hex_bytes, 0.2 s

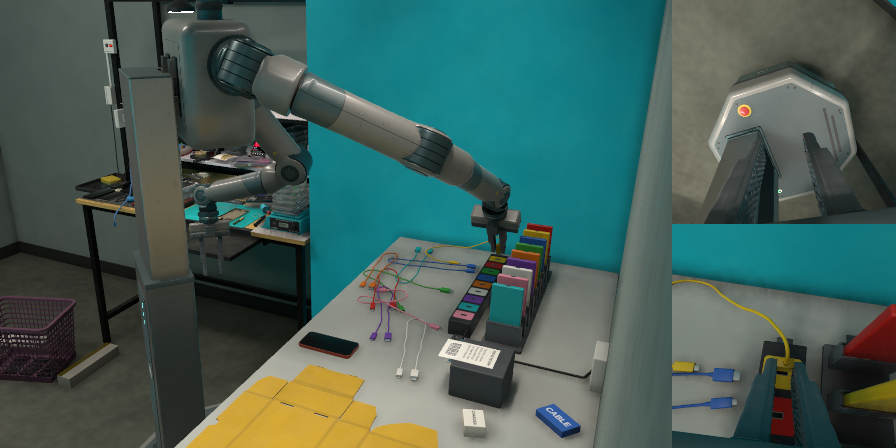R 478 702 1701, 25 83 51, 90 0 -44, 16. L -414 869 1905, 6 97 -23, 97 0 26, 40. Base. Camera 1605, 0 35 94, 100 0 0

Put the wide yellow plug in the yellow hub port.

800800800800800800FF5800800800800800800AF5800800800
